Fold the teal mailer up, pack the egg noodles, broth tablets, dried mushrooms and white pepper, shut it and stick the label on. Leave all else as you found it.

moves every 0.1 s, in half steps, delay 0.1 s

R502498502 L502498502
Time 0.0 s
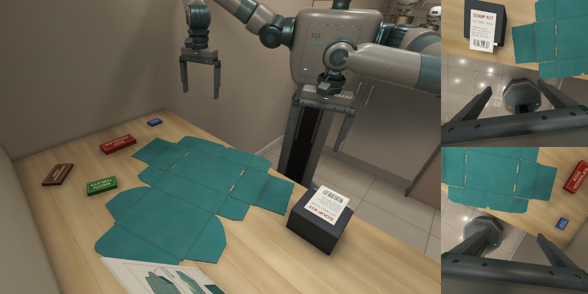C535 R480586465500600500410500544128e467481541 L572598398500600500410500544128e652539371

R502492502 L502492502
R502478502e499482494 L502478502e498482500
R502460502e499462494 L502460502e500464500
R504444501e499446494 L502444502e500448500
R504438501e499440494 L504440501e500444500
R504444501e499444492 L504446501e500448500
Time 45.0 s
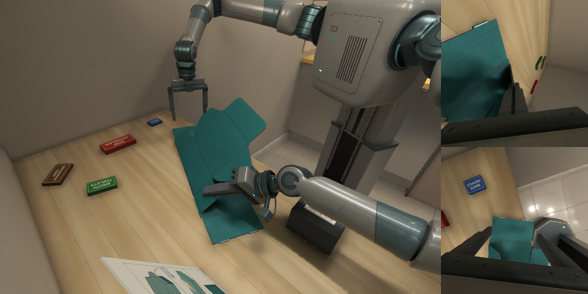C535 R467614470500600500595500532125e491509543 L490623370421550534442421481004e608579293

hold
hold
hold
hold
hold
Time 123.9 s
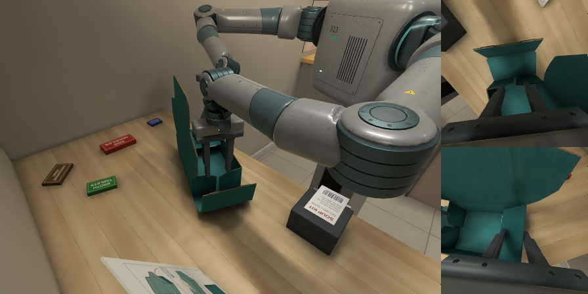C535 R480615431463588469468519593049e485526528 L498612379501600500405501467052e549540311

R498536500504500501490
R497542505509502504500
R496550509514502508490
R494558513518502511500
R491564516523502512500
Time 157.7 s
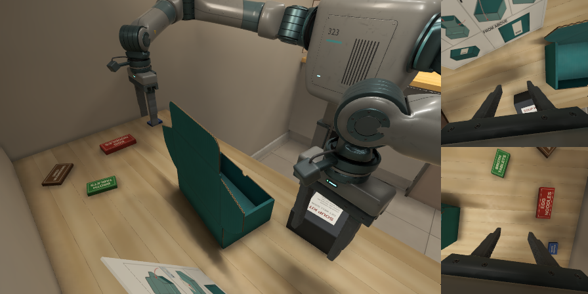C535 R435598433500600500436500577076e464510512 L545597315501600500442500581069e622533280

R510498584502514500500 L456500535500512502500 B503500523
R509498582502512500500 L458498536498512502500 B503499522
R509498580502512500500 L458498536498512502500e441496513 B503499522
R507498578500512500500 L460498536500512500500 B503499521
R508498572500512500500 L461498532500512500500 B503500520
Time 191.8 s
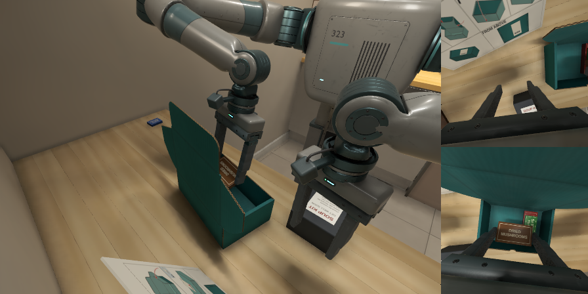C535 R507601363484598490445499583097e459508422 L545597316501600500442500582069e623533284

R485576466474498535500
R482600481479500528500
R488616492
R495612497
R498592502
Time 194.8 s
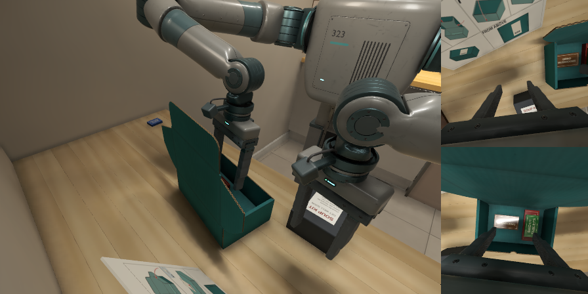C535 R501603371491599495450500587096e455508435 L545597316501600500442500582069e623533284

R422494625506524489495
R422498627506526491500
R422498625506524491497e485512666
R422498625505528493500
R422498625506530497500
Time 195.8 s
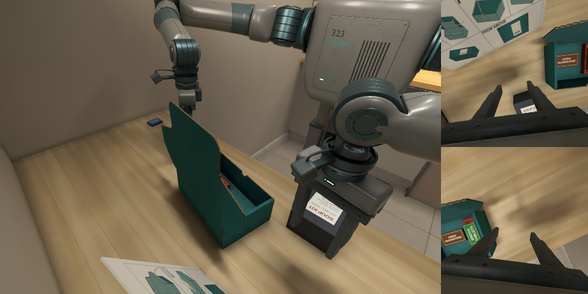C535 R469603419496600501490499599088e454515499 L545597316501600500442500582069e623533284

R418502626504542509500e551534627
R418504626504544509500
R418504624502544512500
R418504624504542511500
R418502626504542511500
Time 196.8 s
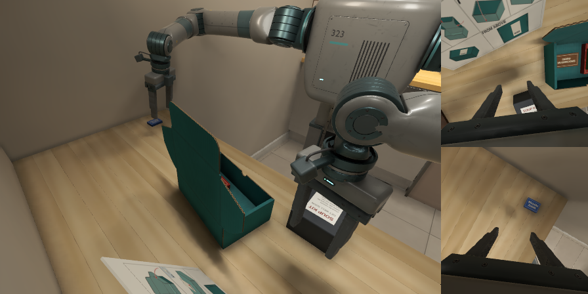C535 R436605467487599509546498589088e478529539 L544597316501600500442500582069e623533284

R422506623502542512500e542526539
R434528604504536509500e527520523
R450548579503526507500
R470546546503516506500
R486530523
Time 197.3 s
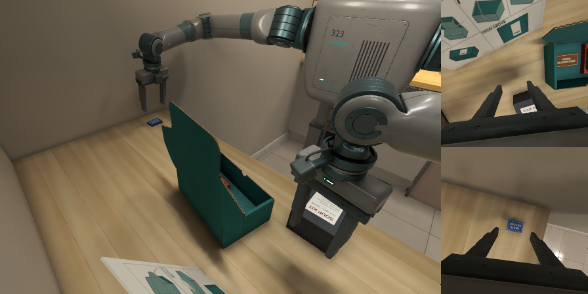C535 R424611486485598514564499576088e484533545 L544597316501600500442500582069e623533284

hold
hold
hold
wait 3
R504496497
hold
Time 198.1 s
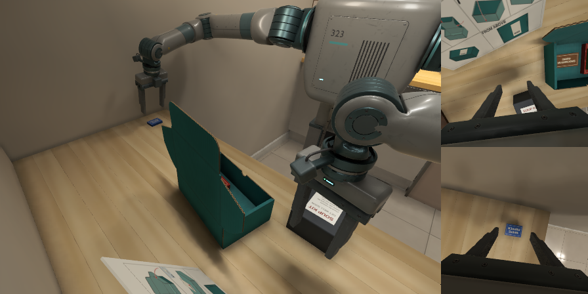C535 R423613487484598514566500576088e484533545 L544597316501600500442500582069e623533284

hold
R504496499
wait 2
R500530502500504500497
R496562503500506500500
R497582505500506500494
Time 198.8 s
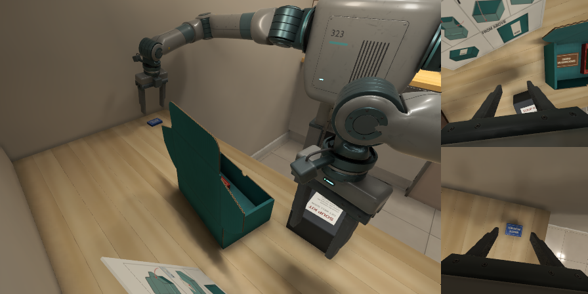C535 R423614487484598514566500575085e483533544 L545597316501600500442500582069e623533284

R499582504500504500489e473480477
R502566502e475480478
R504548501e480482481
R504528499
hold
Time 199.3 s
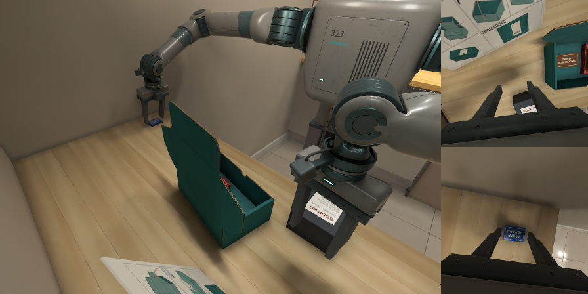C535 R422629487485598515568499573074e479529541 L544597316501600500442500582069e623533284

hold
R502498500498500500460
R502498500498500500460
R502496500500500500460
R502496500500500500490
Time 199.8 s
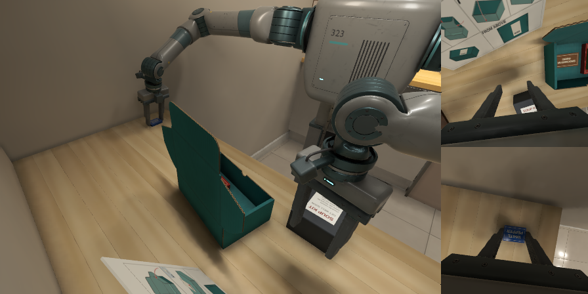C535 R422630487485598514568500573059e479529541 L545597316501600500442500582069e623533284

R502494500500500500490
R502478502500500500490
R502458502
R502426500
R504408501
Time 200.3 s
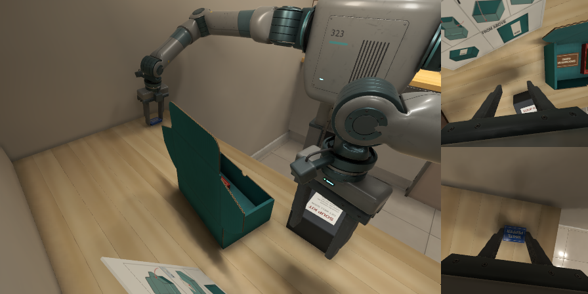C535 R422626487485598514568500573059e481529542 L544597316501600500442500582069e623533284

R504422499
R504452501
hold
hold
hold
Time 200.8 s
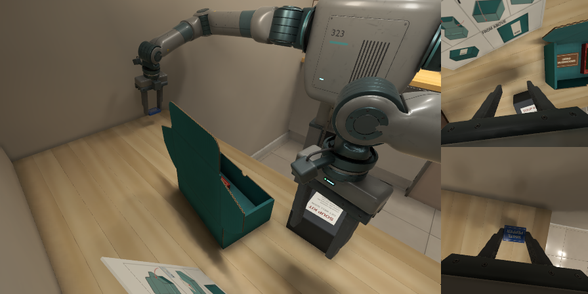C535 R422615487485598514568499574059e483529544 L545597316501600500442500582069e623533284

hold
R507458495
R513424485500496500500
R532420455500486498500e495502495
R553442427499474496500
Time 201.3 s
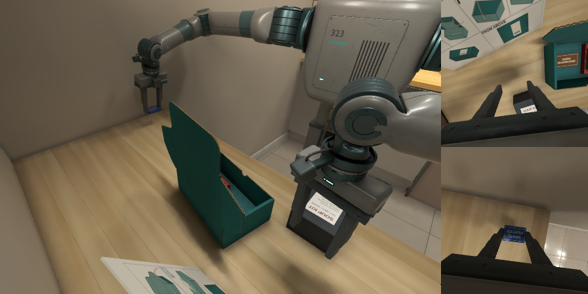C535 R423609486485598514567500574059e483529545 L544597316501600500442500582069e623533284

R570468399499464494500
R580482385499458492500
R585490378499456492500
R589492377498456490500
R589494377498456490500
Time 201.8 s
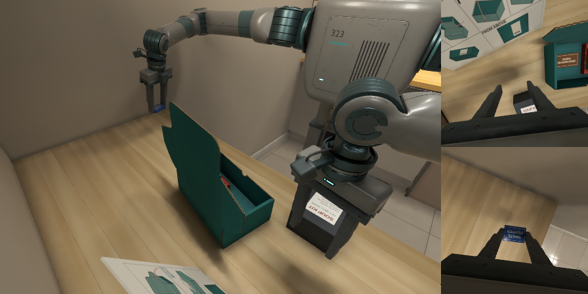C535 R436604466485598510547498588059e476527537 L544597316501600500442500582069e623533284

R589494377498456490500
R588494375497456493500
R588494375497456493500e435474403 Le496502501
R590492375496456491500
R591492377498454490500
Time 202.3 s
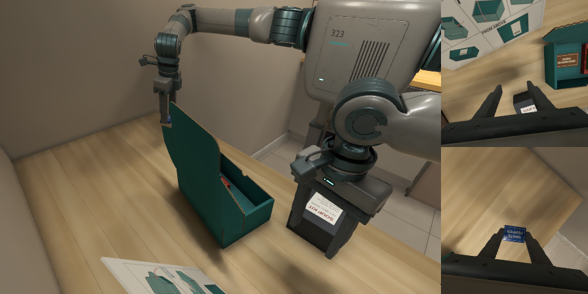C535 R453603442488599505519497598059e464523520 L544597316501600500442501582069e623533284

R589492377498454490500
R591494377499456492500e444470366
R589494377497456493500
R591494377497456493500
R591492377497458493500
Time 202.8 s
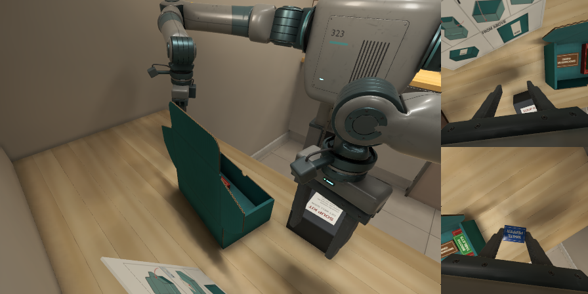C535 R469602417493600502488498599059e453517494 L544597316501600500442500582069e623533284

R591494377497460494500e473482346
R589494379497466496500e483482338
R589494379498470500500e491484335
R589494379498474502500e499486335
R589494379496476503500e511488335
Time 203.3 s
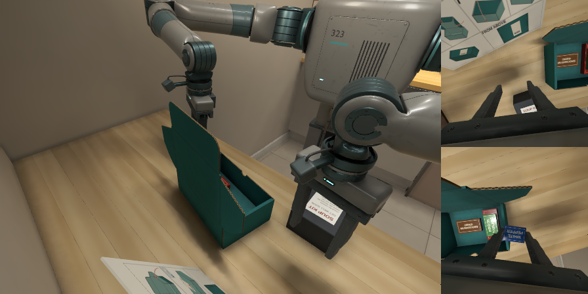C535 R486601394495600499464499593059e449514463 L544597316501600500442501582069e623533284

R591496379496476503500
R589496379496476503500
R589498381496476503500
R580504385497476505500
R551532403490482512500e538516387
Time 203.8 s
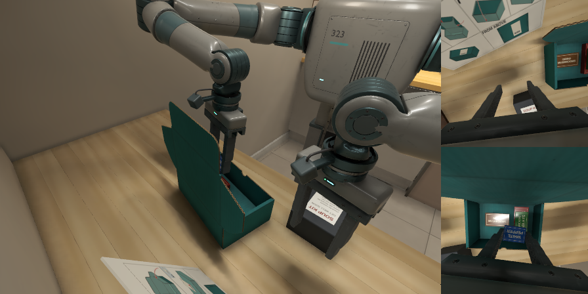C535 R503601370493600497450499587059e455513432 L545597316501600500442500582069e623533284

R516566424485488519500
R495602452485494519500
R487622474488498514500
R490612490
R494590499495500505500
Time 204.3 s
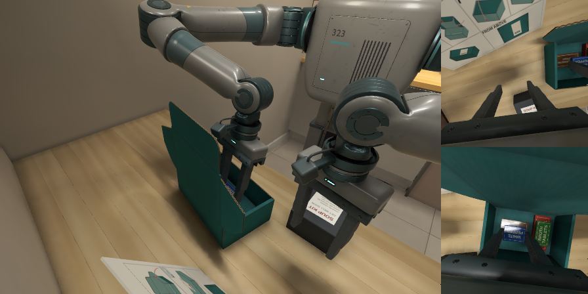C535 R506616357484598490444499583059e459524420 L545597316501600500442500582069e623533284

R496554503
R499528504498500502511
hold
hold
R502498502
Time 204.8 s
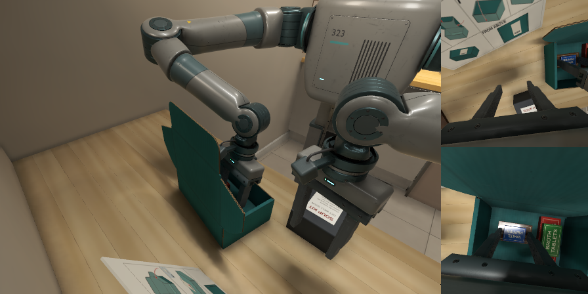C535 R505626357482598489444500583070e460529419 L545597316501600500442500582069e623533284

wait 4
R500498502
hold
hold
R505458507501500496500
R510420510505500493500e494442511 Le498502500
R514386518506500489500
R513378526510498488490
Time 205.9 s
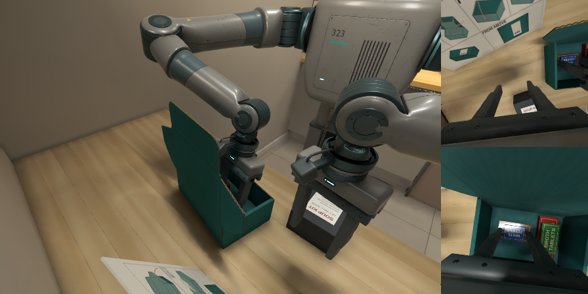C535 R506619358485598490444500583070e459522421 L545597316501600500442500582069e623533284

R506378542513500483500
R498388553514500479500
R494420546513500481500
R496454531
hold
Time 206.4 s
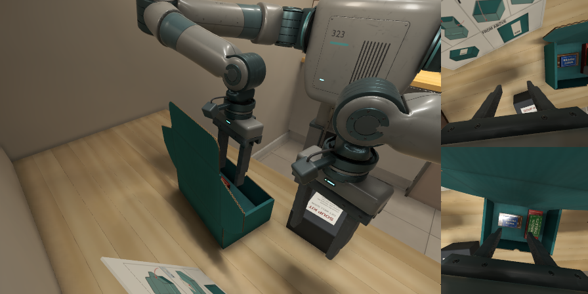C535 R506598365496600497444500583061e456511431 L545597316501600500442500582069e623533284

hold
hold
hold
hold
hold
B496500496
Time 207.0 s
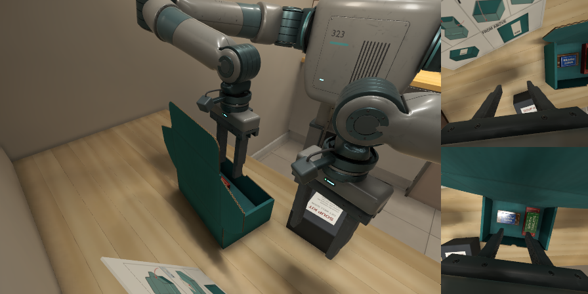C535 R506597366497600498444500583060e455511432 L545597316501600500442500582069e623533284

B485499484
B469499468
B455499454
B446499445
B442499441
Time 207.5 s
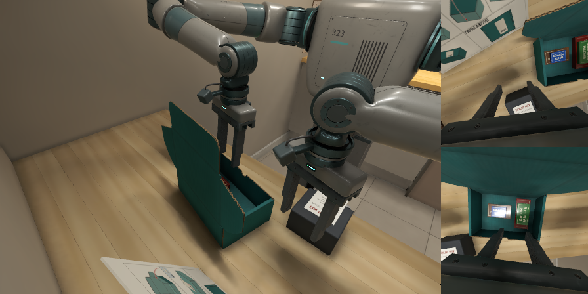C535 R507597388497600499453499588060e466510464 L541598333501600501451500587069e615533297

B445499444
B454499452
B468499465
B484499481
hold
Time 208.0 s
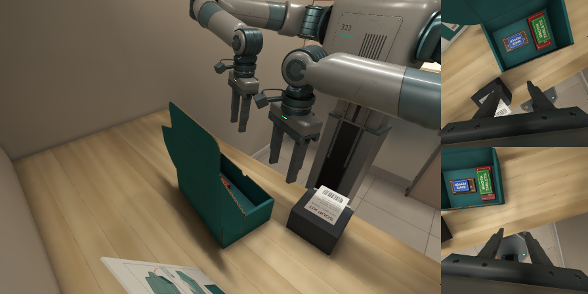C535 R516597425497600499468500595060e485511501 L540597366501600499466501594069e606533314

hold
hold
hold
hold
hold
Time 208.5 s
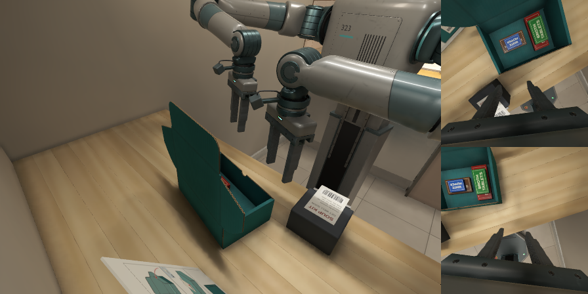C535 R515597425497600499469500595060e485511502 L539597366501600500467500594069e606533314

hold
R500500498
hold
hold
hold
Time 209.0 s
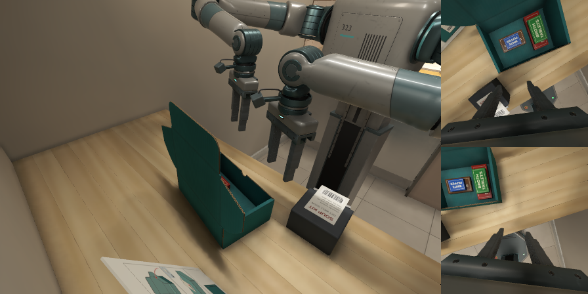C535 R516597425497600499469500595060e485511502 L539597366501600500467500594069e606533314

hold
hold
R463478487500516500497 L496488480500484500497
R426460473500532498493 L492476459500468500500
R395442461500544498500 L488466439500456500495
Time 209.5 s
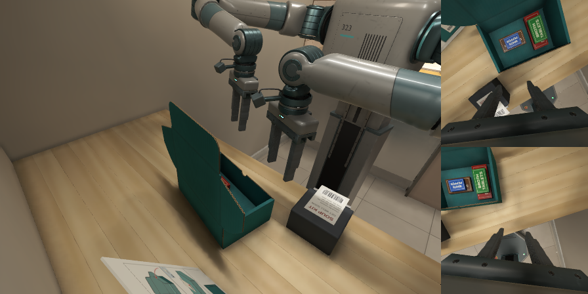C535 R513596424497600499472500596053e485510502 L539597365501600500464500593066e607532314

R382436457500550498497 L489462433500450500494
R380432456500552498500e505474483 L487462431500448500500
R378432456500552498497e507470472 L487462431500448502497
R380432456500552498500 L487460431498448502500
R381434453500552498497 L487460431498448500497
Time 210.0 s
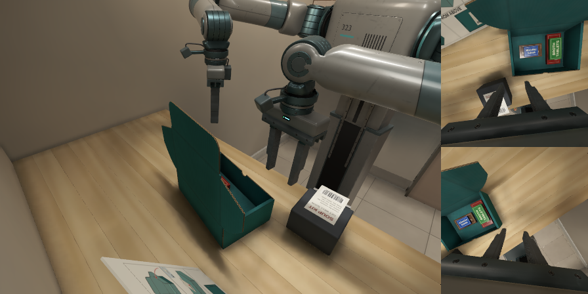C535 R490584415499600500505500600047e486505499 L536590351501600501435500576057e611528311

R389438454498552500500 L489460431498448500500
R403446451498552500500 L487462431500448500497
R423458447498552502500 L487462431500448500500
R444470443500552502500 L487460431498448500497
R462480440500552502500 L487460431498448500500
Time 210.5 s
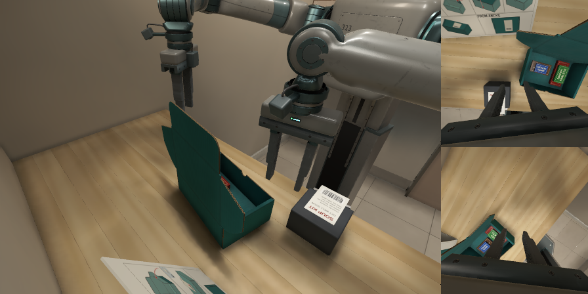C535 R470573406501600500540500592044e488502488 L533583338501600501413500548048e613524310

R472486438500552502500 L487462433498448502497
R478490439500552502500 L484464438498448502500
R482492438500552502500 L481466443498448502500
R484494438500552502500 L475470452498450500500
R485494442498548500500 L468472461500450500500
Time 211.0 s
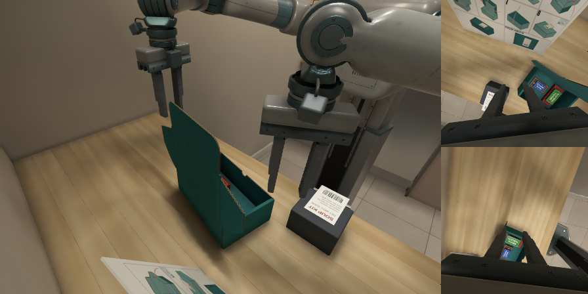C535 R464571393501600501569499572044e492502473 L530576325500600500401500515046e613521310

R490496459498536500500 L462476471500448500500
R494496479 L455480480500448500500
L449484491498448500500
L447486500498448500500
L444490505498448500500
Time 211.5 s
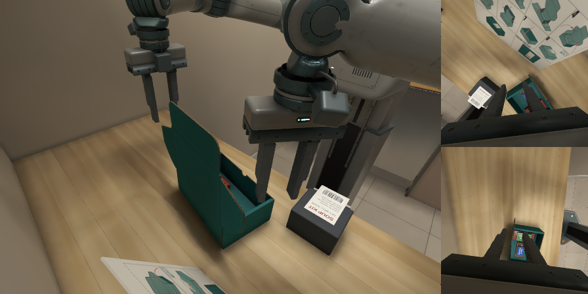C535 R463571387501600500582499558044e495503466 L522572320501600501402501480046e605518315

L440492507498448500500
L440492507498448500500
L442492507498452500500
L458492506498464500500
hold
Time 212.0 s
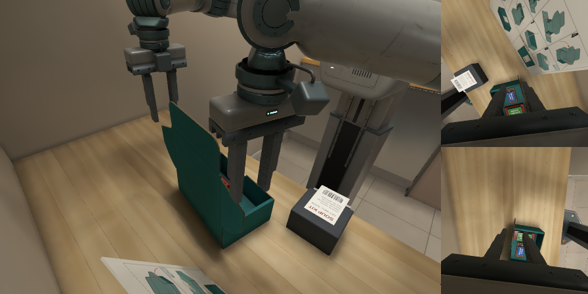C535 R462571387501600500582499558044e495503466 L510571320501600500414501448046e593516322

hold
L500498502
hold
hold
hold
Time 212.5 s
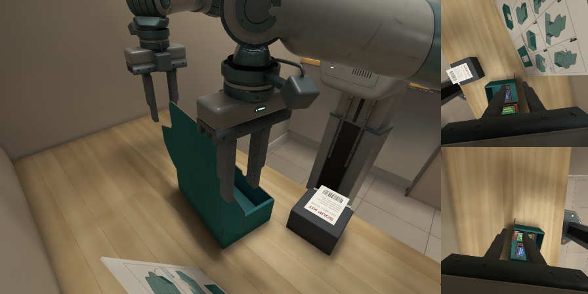C535 R462571387501600500582499558044e495503466 L508571321501600500418501443046e592516323

hold
L503498504
R503500504
hold
L503498504
R503498504
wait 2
R501524504500500502493 L503524504500500502491
R501554506500500502486 L501554506500502502484
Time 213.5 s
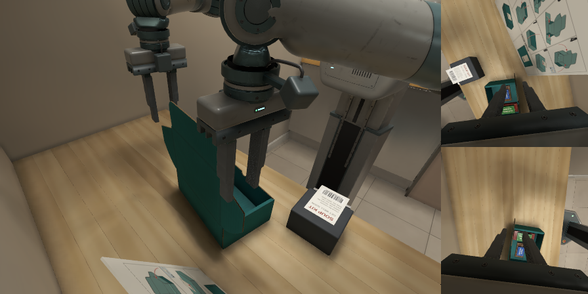C535 R463571387501600500582499558044e494503467 L508571321501600500418501443044e592517323

R500580508 L499578506500504502500
R500584508498502502485 L500584508498502502485
R506564509498514502500 L504562511498488502500
R512534512498530502485e496510509 L511534514498472502485
R521512512498542500500 L516512517500460502500
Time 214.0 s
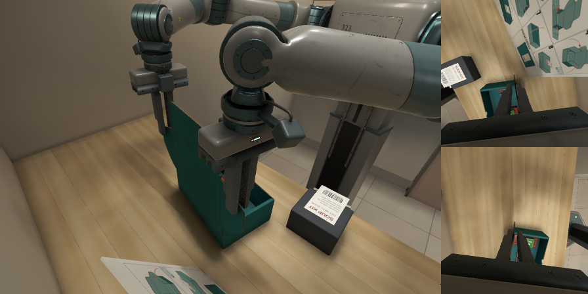C535 R462584388499600500583501555004e492509469 L508584322500600499419499442003e594524321

R523504512498548500500 L517504517500454502500
R522504510498550500500 L516504519500452502500
R522504506498550500500 L516506519500450502500
R522504506498550500500 L514506520500450502500
R523506506496550501500 L514506522500450502500
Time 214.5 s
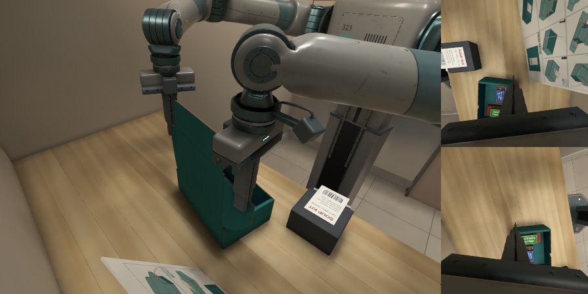C535 R466585390498600499596502527002e492507472 L511584325498600498440498420002e597525319

R523506504496552501500 L515506524500450502500
R525506503496552501500 L513506524501450504500
R525506501496552501500 L511506524501450504500
R525506501496552501500 L511506524501450504500
R524506499494552501500 L509506527501450504500
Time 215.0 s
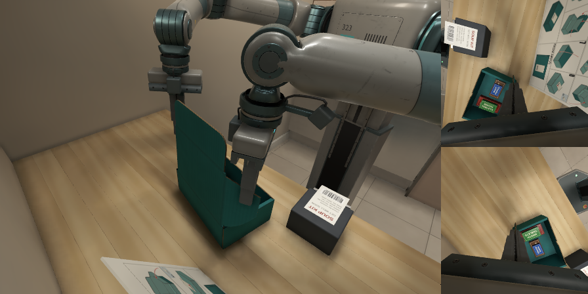C535 R471585391496600498600504494002e491505475 L513585329496600497470496405002e600526318

R524506497494550501500 L509508527501450506500
R524508497493550503500 L507508527501450506500e506504497
R526508497493550503500 L507508527501450506500
R526508495492550501500 L505508528501450508500
R523508494492550501500 L503508528501450508500
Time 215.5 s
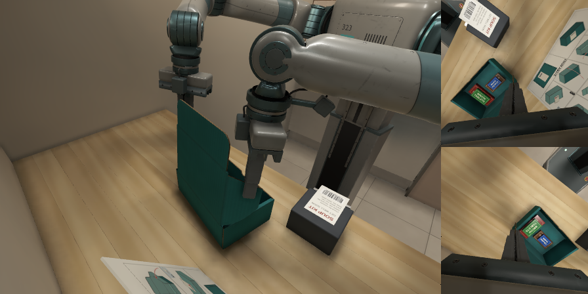C535 R476586390492600495592505461002e491502477 L514585333492600495504495400002e602527316

R523508494490550502500e503490495 L503508526501450508500
R523508494490550502500 L501508526501450508500
R523508492490550502500 L501510526502452510500
R521508492488550502500 L499510527502452512500
R520508490488550502500 L499510527502452512500
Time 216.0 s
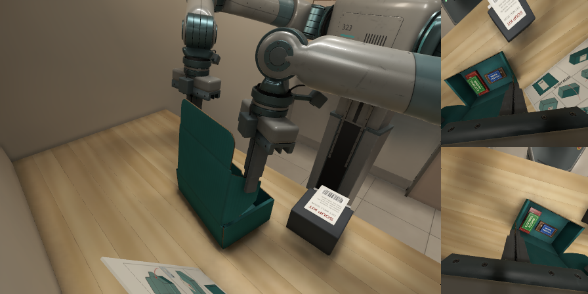C535 R480586389488599492574503433002e491499477 L515586338488599492536497407002e603528316

R519510492487546505500 L499510525501454514500
R520516498482536512500 L506518523496464519500
R524524508480524522500 L515524524487478527500
R525530516475512531500 L523532522480490534500
R528534521474504535500 L528536521477496537500
